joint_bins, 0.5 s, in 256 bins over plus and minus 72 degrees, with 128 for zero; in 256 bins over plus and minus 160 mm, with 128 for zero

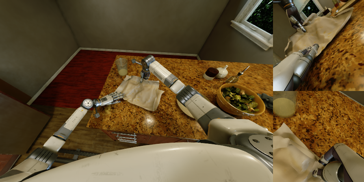R joints 52 19 -46 67 37 -84 57, 655 -139 1020, -29 27 -92, 86 -35 -37, 0, tips 14 42 126, 19 54 127, 3 48 126, -13 47 122, -28 49 109. L joints 17 31 -34 83 -93 43 114, 524 113 913, 17 -33 -93, -41 83 -37, 29, tips 56 -104 74, 27 -143 97, 4 -152 103, -18 -143 99, -40 -123 85. Torso joints 895. Base. Head -9 53. Camera 122 -11 1598, 59 -10 -80, -16 -99 0

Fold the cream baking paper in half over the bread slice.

128 128 128 128 128 128 128 0 128 128 128 128 128 128 128 128 128 128 128 128 128 128 128 132 124 131 111 138 134 110 79 128 128 128 128 128 128 128 128 128 128 128 128 128 128 128 128 128 128 128 128 128
